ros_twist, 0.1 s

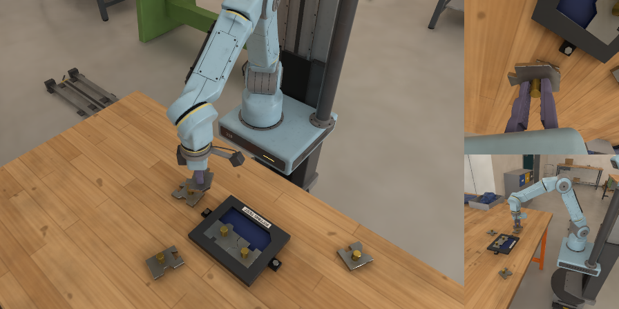R 533 168 82, -1 -1 -100, 76 65 -1, 15. Base. Camera 886 582 714, -52 -46 -72, -65 76 -1

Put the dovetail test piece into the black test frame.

twist: {linear: {x: 0.008, y: 0.248, z: -0.001}, angular: {x: -0.02, y: 0.00, z: 1.32}}
gripper: {position: 0.000}
cmd_vel: {linear: {x: 0.000, y: 0.000}, angular: {z: 0.00}}
